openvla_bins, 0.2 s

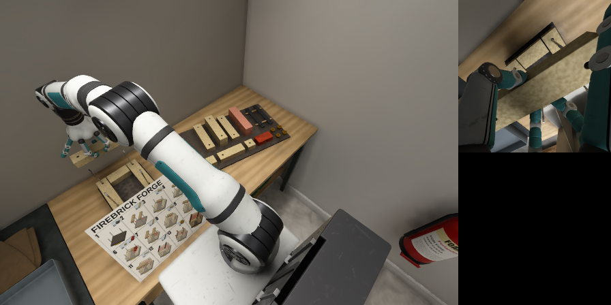R -523 -21 822, 1 61 80, 68 58 -45, 47, tips 0 -31 145, 111 -37 131, 18 27 145, -18 26 146, -111 -37 131. Base. Camera 899, 0 -61 -79

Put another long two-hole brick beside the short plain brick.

124 144 145 128 124 124 52 128 128 128 128 128 128 128 128 128 128 128 128 128 128 128 128 128 128
